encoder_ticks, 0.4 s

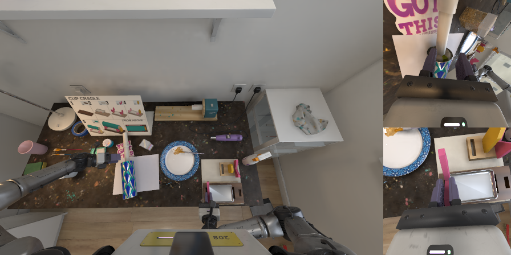R joints 3 30 -102 118 -53 -102 -89, 121 -89 110, 77 -8 -63, 1 -99 14, 11. L joints 35 73 -94 81 -15 40 -44, 321 445 89, 19 -71 -67, 18 -65 74, 43. Torso joints 581. Base. Head 0 69. Camera 216 0 864, 36 0 -93, 0 -100 0
2077,2386,889,3393,1449,888,1036,11,2451,2879,974,2973,1874,2498,1546,43,581,0,0,2048,2048,2830

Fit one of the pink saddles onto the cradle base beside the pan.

2018,2371,933,3376,1406,907,1005,0,2451,2880,974,2974,1874,2498,1546,43,581,0,0,2048,2048,2830
